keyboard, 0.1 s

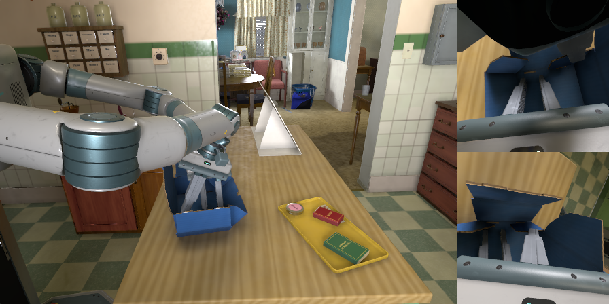R -128 437 658, -41 91 -7, -90 -42 -15, 0. L -58 504 698, 9 86 -50, -99 1 -16, 30. Base. Camera 523, -1 39 92, 100 3 0

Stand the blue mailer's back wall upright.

-
